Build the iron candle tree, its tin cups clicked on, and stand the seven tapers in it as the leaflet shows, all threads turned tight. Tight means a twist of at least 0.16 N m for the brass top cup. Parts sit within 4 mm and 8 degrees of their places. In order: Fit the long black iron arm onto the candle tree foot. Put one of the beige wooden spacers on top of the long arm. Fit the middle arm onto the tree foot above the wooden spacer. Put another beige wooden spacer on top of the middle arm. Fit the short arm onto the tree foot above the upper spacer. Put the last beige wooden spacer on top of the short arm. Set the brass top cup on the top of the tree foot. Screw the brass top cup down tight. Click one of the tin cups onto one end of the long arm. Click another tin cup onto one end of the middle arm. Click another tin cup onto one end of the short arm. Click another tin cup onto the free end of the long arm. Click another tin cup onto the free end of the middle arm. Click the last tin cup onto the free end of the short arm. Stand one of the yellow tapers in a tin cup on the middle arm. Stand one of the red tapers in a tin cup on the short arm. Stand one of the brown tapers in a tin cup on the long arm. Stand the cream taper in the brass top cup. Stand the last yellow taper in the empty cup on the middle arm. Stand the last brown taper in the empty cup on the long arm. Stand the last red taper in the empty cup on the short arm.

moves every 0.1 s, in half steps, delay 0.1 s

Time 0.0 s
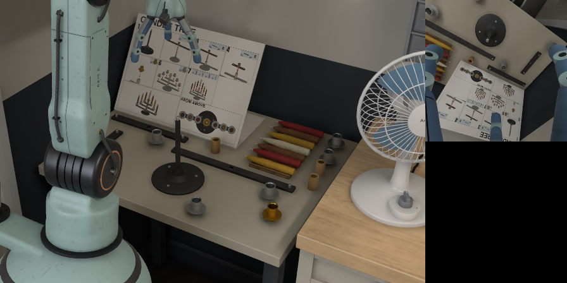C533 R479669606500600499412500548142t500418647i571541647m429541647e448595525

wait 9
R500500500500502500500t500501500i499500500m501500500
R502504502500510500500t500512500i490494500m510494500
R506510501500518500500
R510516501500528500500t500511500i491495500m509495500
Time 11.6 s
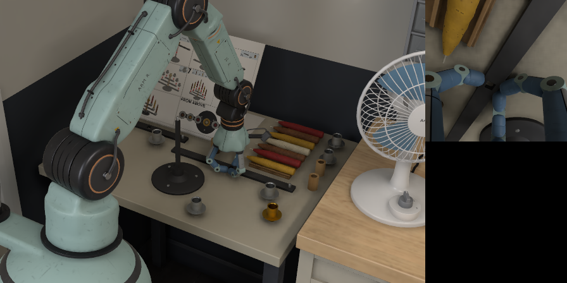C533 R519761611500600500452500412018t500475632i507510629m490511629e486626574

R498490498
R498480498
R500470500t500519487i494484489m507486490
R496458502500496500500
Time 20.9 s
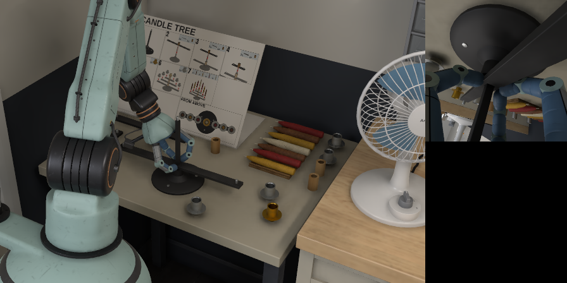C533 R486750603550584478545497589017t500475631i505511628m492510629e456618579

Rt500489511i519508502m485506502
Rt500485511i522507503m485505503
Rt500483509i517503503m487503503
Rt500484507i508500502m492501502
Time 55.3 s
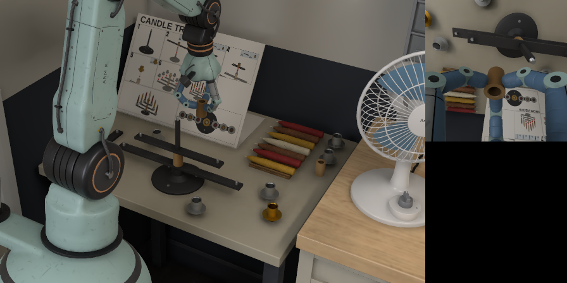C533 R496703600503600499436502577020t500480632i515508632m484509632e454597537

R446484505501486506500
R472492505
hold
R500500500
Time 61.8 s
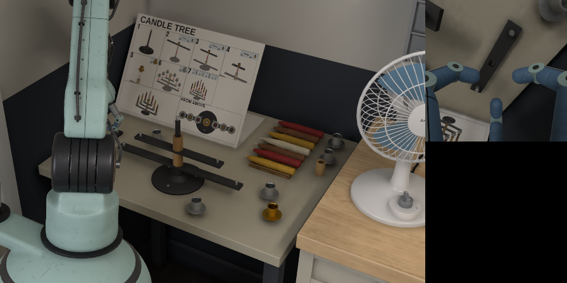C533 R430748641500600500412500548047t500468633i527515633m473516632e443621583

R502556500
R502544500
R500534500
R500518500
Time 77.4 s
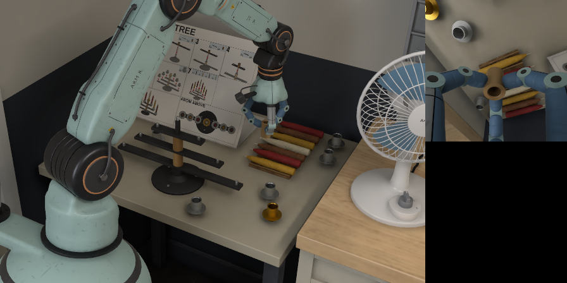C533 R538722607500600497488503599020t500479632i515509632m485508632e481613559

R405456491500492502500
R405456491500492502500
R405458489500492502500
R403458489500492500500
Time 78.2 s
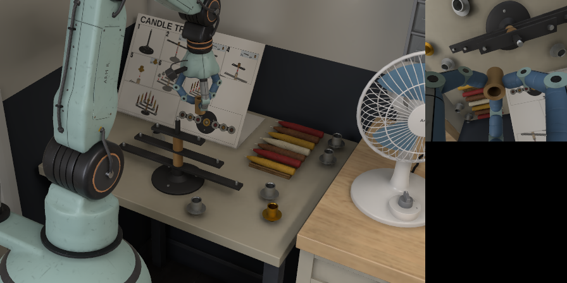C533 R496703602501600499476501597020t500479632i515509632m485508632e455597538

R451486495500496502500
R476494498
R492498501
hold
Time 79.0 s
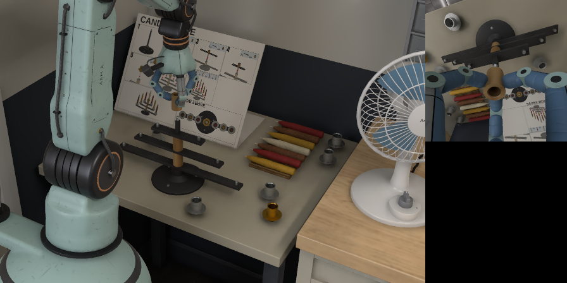C533 R484702601500600500472500596020t500479632i515509632m485508632e451596533

R502530502
R502524500
R500522500
R500522500
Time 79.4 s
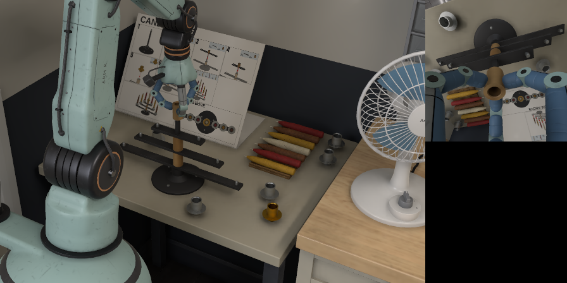C533 R485709602500600500472500596020t500479632i515509632m485508632e453597537

R500520500
R500512500
hold
hold
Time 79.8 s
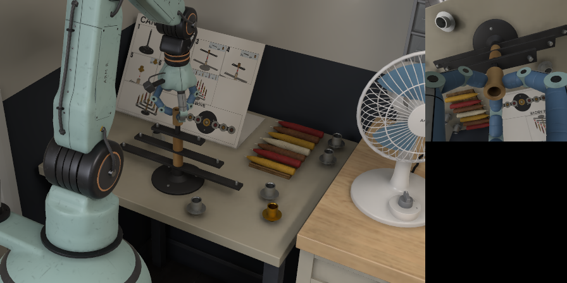C533 R485712602500600500472500596020t500479632i515509632m485508632e454597539

hold
R500518500
R500536500
R500536500
R500526500i494496497m505496497
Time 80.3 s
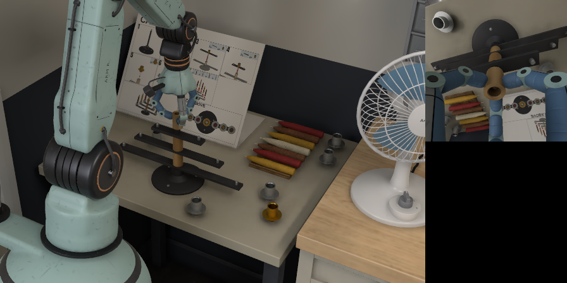C533 R485716602500600500472500596020t500479632i515509632m485508632e455598541

R500514500
hold
hold
Rt500502499i497498499m503498499
Rt500501500i499500500m501500500
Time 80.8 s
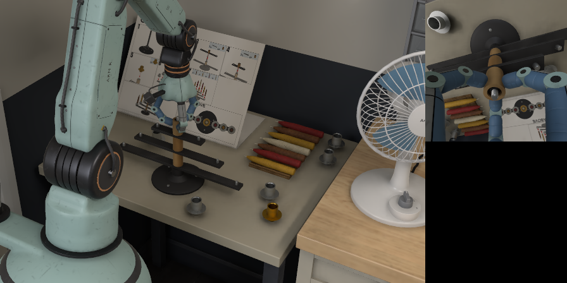C533 R485719602500600500472500596021t500479632i515509632m485508632e456599543

Rt500498500i502501500m498501500
Rt500496500i504502500m496502500
Rt500489501i511506500m489506500
Rt500488502i512507500m488508500
Rt500493500i509505500m491506500
Ri504503500m496503500
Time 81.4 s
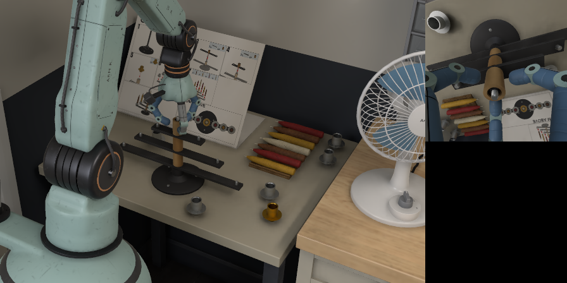C533 R485720602500600500472500596040t500470633i523513632m477513632e456599543

R500490500t500501499
R500474500
R500466500
R500468500
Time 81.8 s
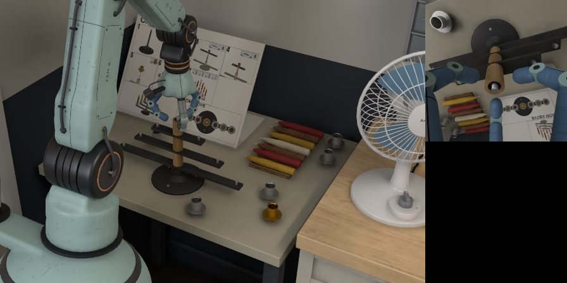C533 R485716602500600500472500596047t500468632i527516632m473516632e455598541

R500478500
R500490500
hold
R500500500
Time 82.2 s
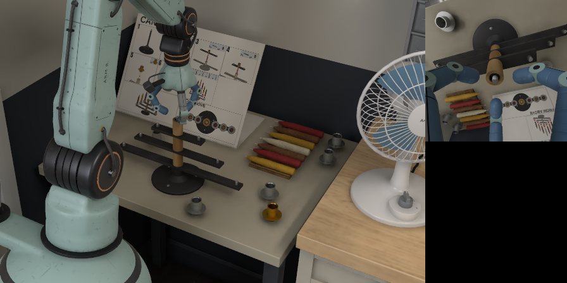C533 R485712602500600500472500596047t500468632i527516632m473516632e454597539

hold
Rt500498502i502501502m498501502
Rt500488510i511506510m489506510
Rt500472515i527515515m473516515
Rt500459513i536521513m464521513
Rt500465505i532519505m468519505
Rt500475499i521512499m479512499
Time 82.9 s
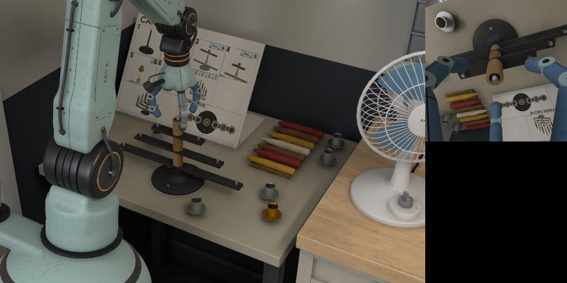C533 R485712602500600500472500596100t500443647i550529647m450529647e454597539

Ri509505498m491505498
Rt500495499
hold
R502494496500498500500t500513500i490494500m510494500
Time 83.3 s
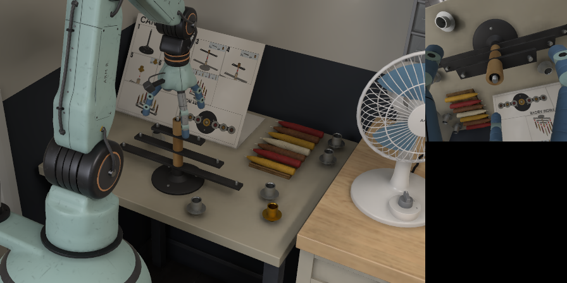C533 R485712602500600500472500596142t500418647i570541647m430541647e454597539

R503486488500494502500
R508480479500490502500t500512500i490494500m510494500
R513476471498486502500t500507499i491495499m509495499
R521480466498484504500t500505500i490495500m510495500
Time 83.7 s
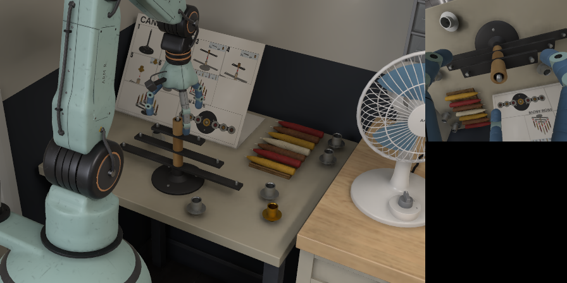C533 R486709599499600500468500595123t500431647i561535647m439535647e453596536

R531490463500482504500t500505500i490494500m510494500
R539500462500480502500t500506500i489494500m510494500
R543510464498480500500t500507500i490494500m510494500
R547518467498480500500t500508500i490494500m510494500
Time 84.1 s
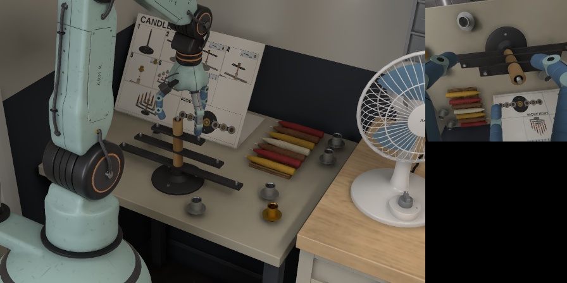C533 R492707591496600500456499590102t500437647i549529647m450529647e451596533

R549524469500482500500t500508500i490494500m510494500
R548526473500484498500t500508500i490494500m510494500
R548528473500484498500t500509500i490494500m510494500
R548528473500484498500t500509500i489494500m511494500
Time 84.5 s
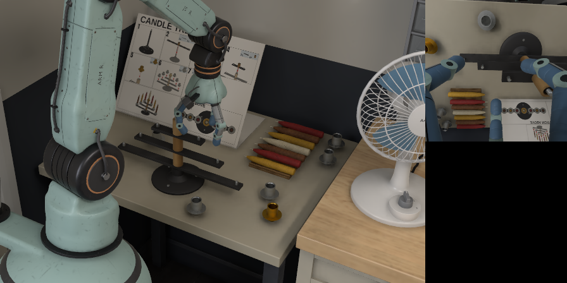C533 R502712584496600499444498583078t500447647i538522647m462522647e455597536

R548528475500484498500t500511500i491495500m510494500
R550530475500484498500t500512500i495497500m505497500
R548530475500486498500t500512500i497498500m504498500
R548530475500486498500m501500500
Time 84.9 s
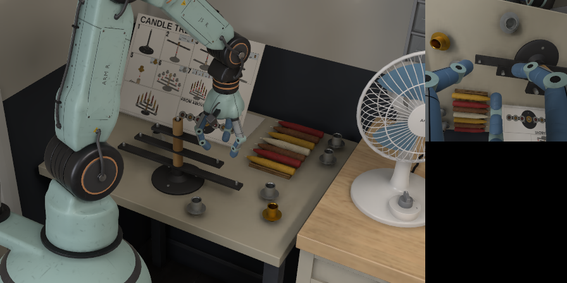C533 R513718579496600499434498575053t500459647i527516647m473516647e461599540

R548530473500484498500t500502499i494496498m506496498
R548530473500484496500t500504500i499499500m501500500
R550532473500484496500t500503499i496498499m504498499
R548530475500486498500t500507499i494497498m506497498
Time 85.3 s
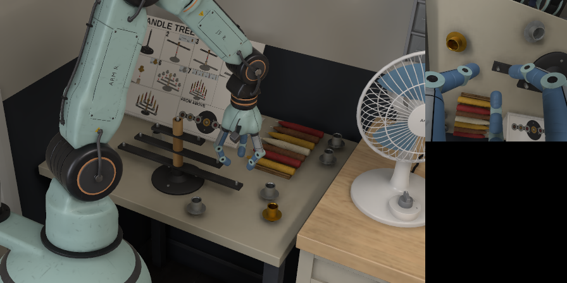C533 R523725573497600499425499567043t500466646i524513646m476514646e469602543

R548530475500486498500t500501500i499500500m500499500
R548530475502484498500t500501501i503502501m497502501
R546530476502484498500
R542528478500486498500
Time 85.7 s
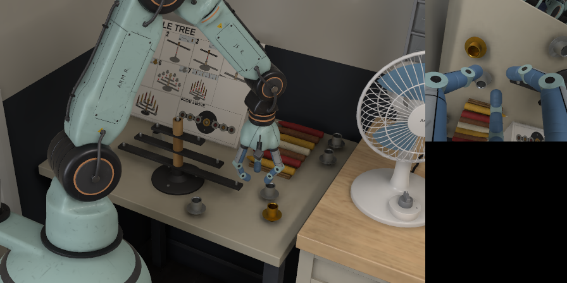C533 R534732568498600500418499557037t500471646i522513646m478513646e479606545

R534522481500490498500
R529518485500492498500m499500500
R521514488500494498500
R511508493500496498500
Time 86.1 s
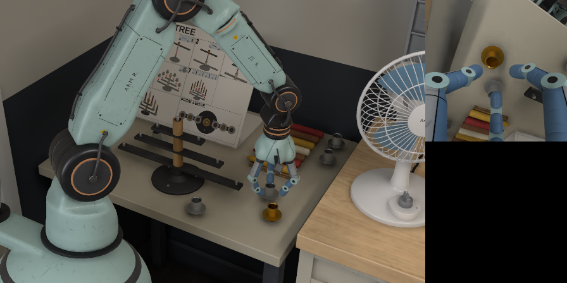C533 R542737563499600500413499550042t500471647i525515647m475515647e486609546

hold
hold
hold
R500522502
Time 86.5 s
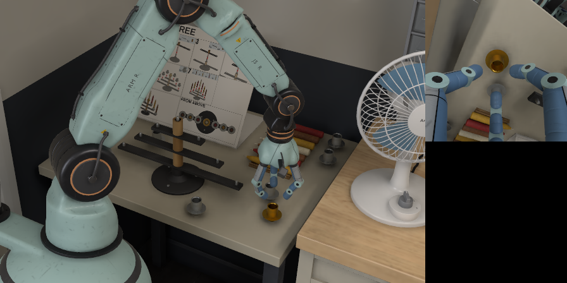C533 R543738562500600500413500549042t500471647i525515647m474515647e487610546

R498546502
R498556500
R498554500
R498544500
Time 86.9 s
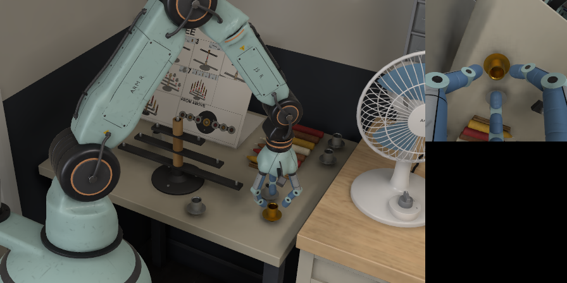C533 R543746563500600500413500549042t500471647i525515647m474515647e492614548

R498530500
R500516500
hold
hold
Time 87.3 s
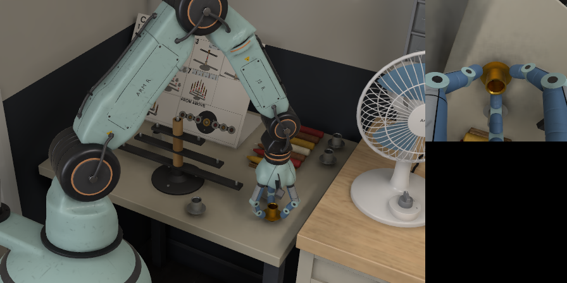C533 R543753563500600500413500549042t500471647i525515647m474515647e496617550

Rt500506500i496497500m504498500
hold
Rt500506500m504498500
Rt500506500i496498500m504498500
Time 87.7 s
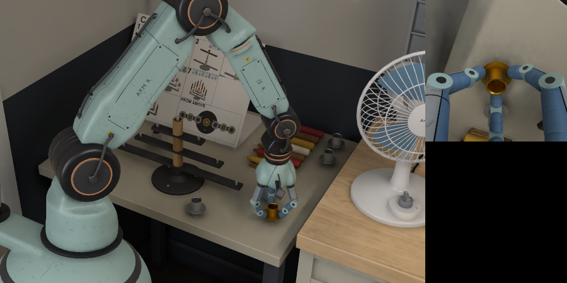C533 R543753563500600500413500549035t500476647i522513647m477513647e496617550

Rt500506500i496498500m504497500
Rt500506500i496498500m504497500
Rt500506500i495498500m504497500
Rt500506500i495498500m504498500
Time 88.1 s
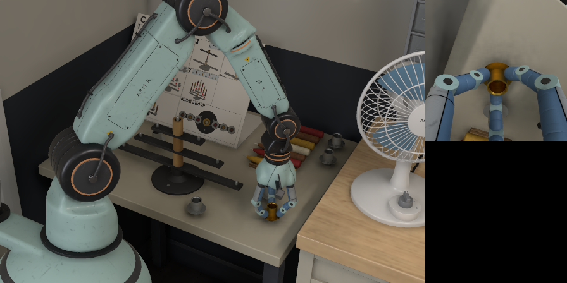C533 R543753563500600500413500549025t500481647i519511647m481511647e496617550

Rt500503498i496498498m504498498
Rt500509495i489493494m512494494
Rt500514492i482488489m519489489
Rt500516491i480487488m520488488
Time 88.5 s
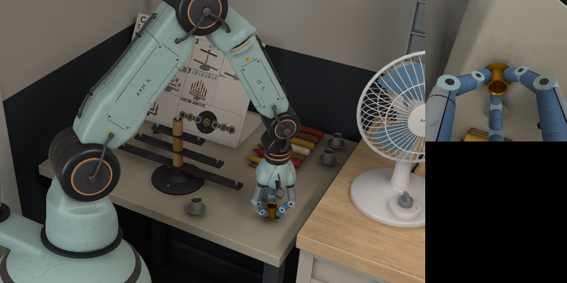C533 R543753563500600500413500549021t500484647i517510647m483510646e496617550

Ri480488488
hold
hold
R500472500t500515493
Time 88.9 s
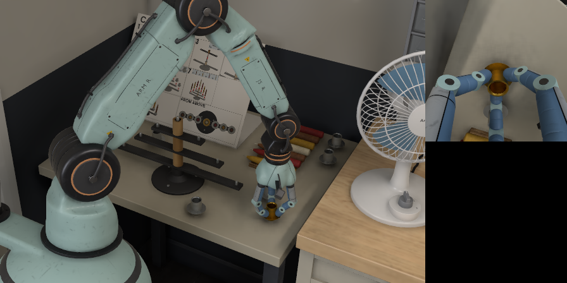C533 R543753563500600500413500549020t500485646i517510646m483510646e496617550

R496444502500496500500
R477428512500486500500
R458424526498474502500
R447430535498466502500
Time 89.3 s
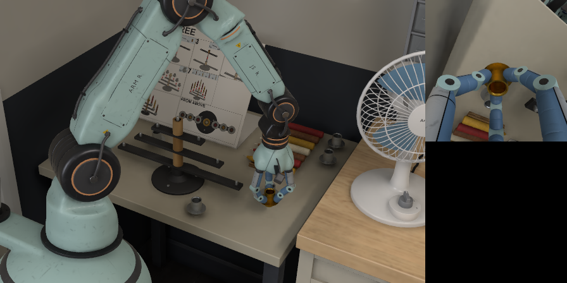C533 R540741565500600500409500542020t500484646i517510646m483510646e489612548

R443442537498464502500
R441448538500464502500
R441448538500464502500
R441450540500462502500
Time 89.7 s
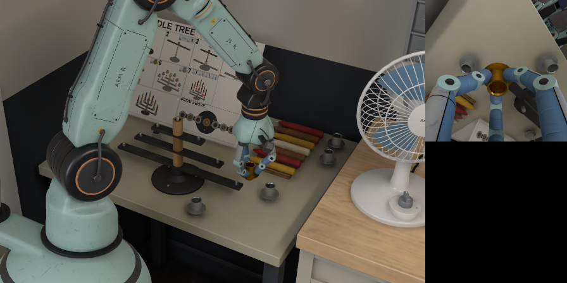C533 R527728573500600499401500516020t500484646i517510646m483510646e474604545

R441450540500462502500
R441450538500464502500
R441450538500462502500
R441452538502462500500
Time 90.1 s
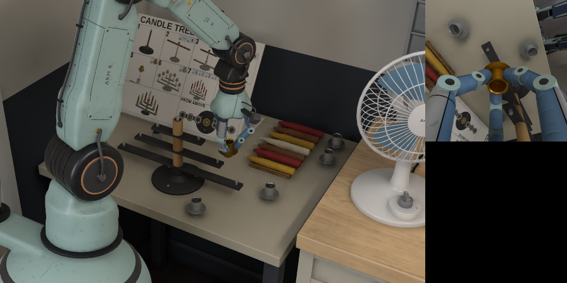C533 R515716581499600499401499488020t500484646i517510646m483509646e462599541

R441454538502464500500
R441454538500464502500
R443452537500464502500
R441452538500462502500
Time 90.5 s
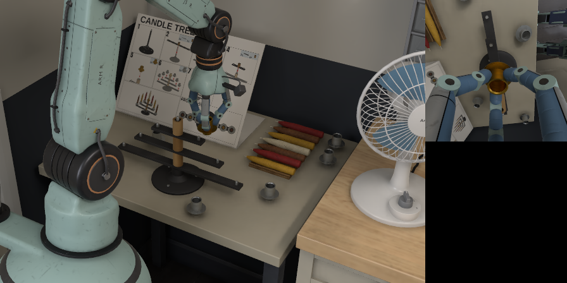C533 R502706590500600499408500460020t500484646i517510646m483509646e454596535

R441454536502462502500
R443454535502464502500
R449458533500468500500
R460466526500474500500
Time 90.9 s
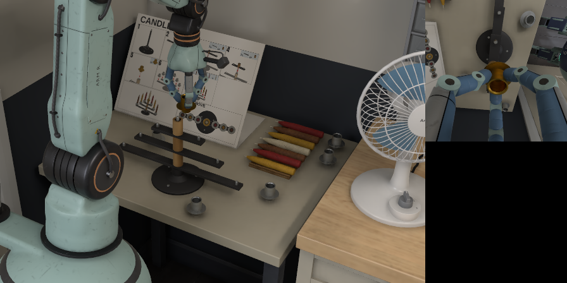C533 R489696598500600500423500436020t500484646i517510646m483509646e450595530

R472476519502482502500
R485488509502490502500
hold
hold
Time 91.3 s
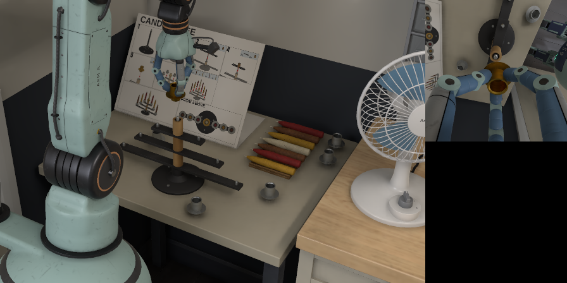C533 R484691601500600500431500428020t500484646i517510646m483509646e449595528

hold
R504526502
R506548503
R507552505m520490488
R504544504
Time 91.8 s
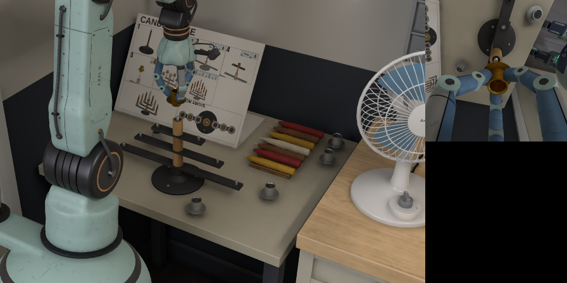C533 R485697601500600500431500428020t500484646i517510646m483509646e450595531

R502534500500500500500
R500522500
R500512500
hold
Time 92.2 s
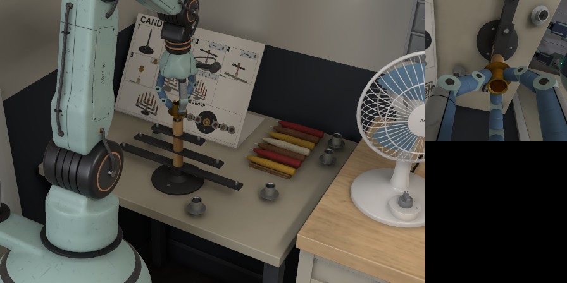C533 R485705602500600500431500428020t500484646i517510646m484510646e452596535

hold
R502502500500546500500
R502502500500592500500
R500500500500608502500
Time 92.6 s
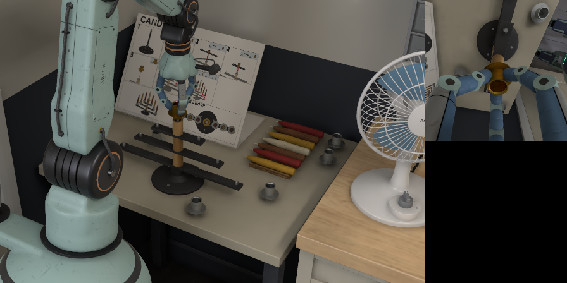C533 R485705602500600500422500437020t500485646i517509646m484510646e452596535

R500500500500608502500
R500502502500610500500i479490488m518488489
R500502502500610500500
R500500502500608502500
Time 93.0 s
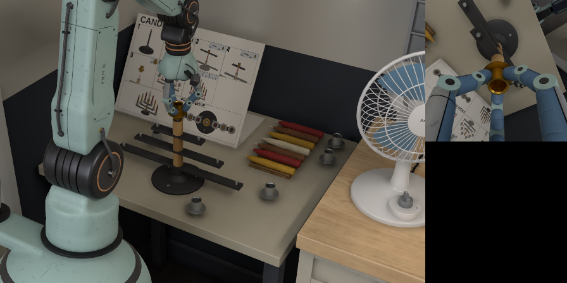C533 R485705602500600500401500514020t500485646i518508646m485511645e452596535

R500500502500610502500i478491488m516487490
R500500504502610500500
R500500504502608500500
R500500504502608502500
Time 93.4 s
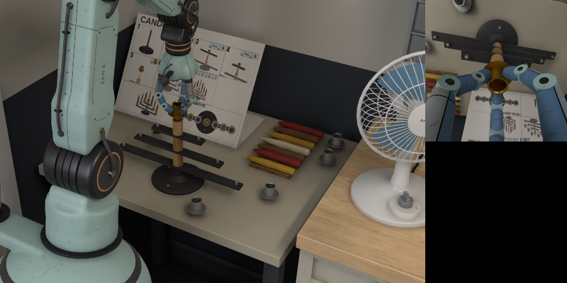C533 R485705601500600500442500582020t500484647i518508646m485510645e452596535

R501500506500608502500i477492488
R503500506500610500500
R503500506502610500500
R503500506502608500500
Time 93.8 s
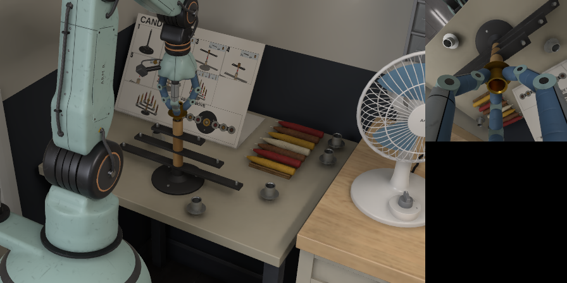C533 R485705601500600499521501598020t500483647i518508646m484509645e452596535

R505500506502608500500
R505500506502608500500
R505500506502610500500i479493489m517490491
R504500504500608500500
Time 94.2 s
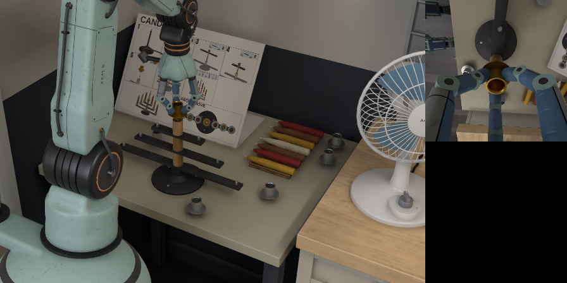C533 R485705601500600500580500560020t500483647i517508646m484508645e452596535

R506500503500608500500
R506500503502608500500
R506500501502608500500
R506500501500610500500t500517491i482491490m520492489
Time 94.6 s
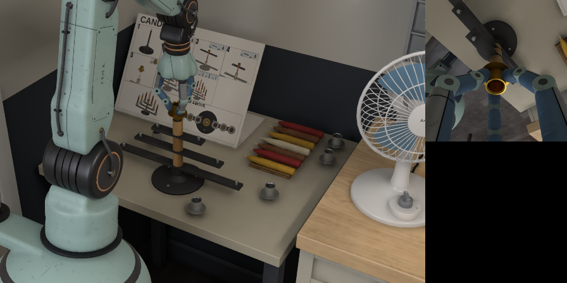C533 R485705602499600499599501483020t500483647i515509646m482507646e452596535

R504500502500610500500
R504500502500608500500
R504500500500606500500
R504500500500608500500i483489490m521491489
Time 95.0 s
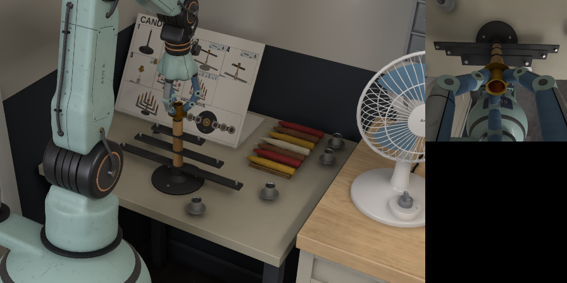C533 R485705602499600500545500411020t500484646i515510646m481508646e453596535

R502500500500602500500
R502500500500562498500
R502500500500522498500
R502500500500504500500
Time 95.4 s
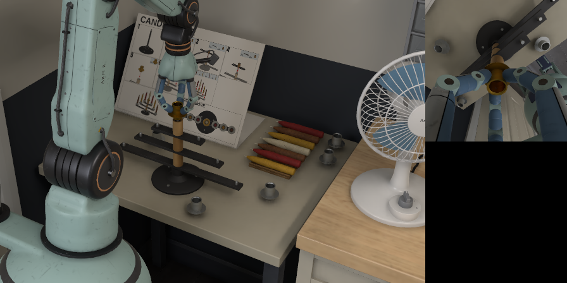C533 R485705602500600500480500402020t500484646i515510646m482509646e453596535

hold
Rt500512494i486491492m516493492
Rt500504499i495497498m506497498
Rt500499500i501500500m499500500
Rt500497500i503502500m497501500
Rt500495500i504502500m496502500
